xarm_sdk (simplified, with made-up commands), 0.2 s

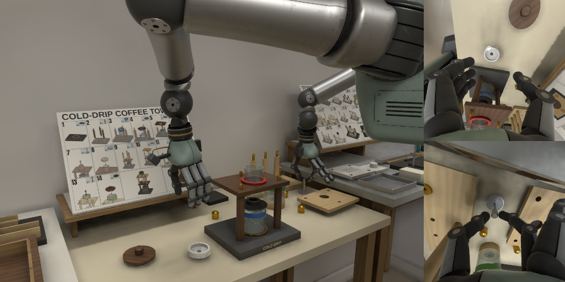R 415 -399 66, 0 0 -100, -100 4 0, 15, tips 0 -18 145, 23 101 131, 0 15 146, -23 102 130. L 493 228 174, -4 -9 -100, 96 -27 -1, 70, tips 0 45 145, 23 -43 146, 0 -43 147, -23 -43 146. Base. Camera -13 815 466, 58 -79 -20, -81 -59 -1
right.set_servo_cartesian([415.0, -398.6, 65.8, 180.0, 0.0, -92.5])
right.set_gripper_position(103)
right.move_thumb(0.0, -17.5, 144.8)
right.move_index(23.0, 101.0, 130.7)
right.move_middle(0.0, 15.4, 146.3)
right.move_ring(-23.0, 102.1, 129.7)
left.set_servo_cartesian([492.6, 228.1, 173.9, -179.3, 5.6, 74.4])
left.set_gripper_position(472)
left.move_thumb(0.0, 44.9, 145.0)
left.move_index(23.0, -43.4, 146.3)
left.move_middle(0.0, -42.8, 147.0)
left.move_ring(-23.0, -43.4, 146.3)
base.move(0.0, 0.0, 0.0)

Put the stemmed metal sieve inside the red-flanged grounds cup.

right.set_servo_cartesian([414.7, -399.0, 66.3, 180.1, 0.1, -92.5])
right.set_gripper_position(48)
right.move_thumb(0.0, -12.5, 144.8)
right.move_index(23.0, 102.6, 129.9)
right.move_middle(0.0, 11.4, 146.2)
right.move_ring(-23.0, 103.5, 129.2)
left.set_servo_cartesian([480.0, 212.6, 130.3, -179.7, 1.3, 77.3])
left.set_gripper_position(478)
left.move_thumb(0.0, 45.6, 145.0)
left.move_index(23.0, -43.8, 146.3)
left.move_middle(0.0, -43.2, 147.0)
left.move_ring(-23.0, -43.9, 146.3)
base.move(0.0, 0.2, 0.0)
